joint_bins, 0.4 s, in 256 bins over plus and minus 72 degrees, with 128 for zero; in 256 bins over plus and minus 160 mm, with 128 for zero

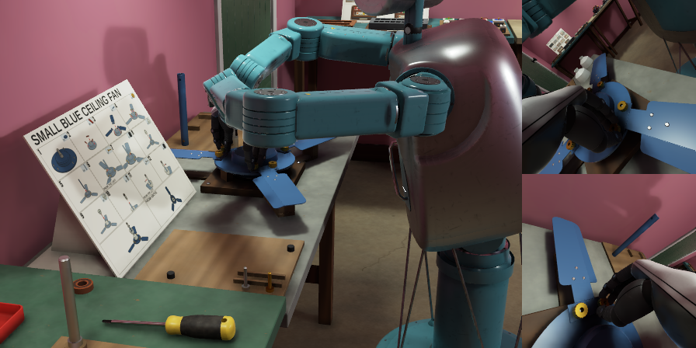R joints 119 2 -100 81 70 -105 127, 608 -29 78, 0 0 -100, 63 -78 0, 10, tips 14 33 124, 24 58 125, 6 59 125. L joints 115 41 -96 104 118 -58 -46, 508 78 77, 0 -1 -100, 19 98 -1, 11, tips 15 -34 124, 24 -59 125, 6 -59 124. Torso joints 96. Base. Camera 146 1512 616, 22 -91 -36, -97 -23 -2

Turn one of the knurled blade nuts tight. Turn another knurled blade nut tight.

129 133 127 137 123 135 118 40 126 117 131 129 134 130 128 134 130 131 132 124 136 118 138 150 42 127 141 132 129 122 129 128 122 130 128 128 128 128
